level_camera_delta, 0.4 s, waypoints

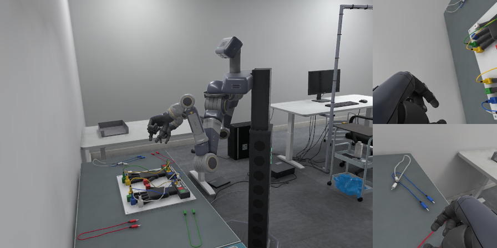R -178 571 1751, -20 90 -38, -89 0 46, 12, tips 15 28 124, 15 66 125, 6 43 75, -10 41 66, -22 39 59. L -166 377 1199, -40 76 -50, 78 0 -63, 11, tips 15 -28 125, 15 -65 125, 6 -44 74, -10 -41 66, -21 -39 60. Base. Camera 1451, -1 25 97, 100 4 0

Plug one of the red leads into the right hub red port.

R490508514538470487501t500500500i500500500m500500500l500499500 L500500500500500500501t500501500i500500500m500500500r500500500l500500500 B500500500
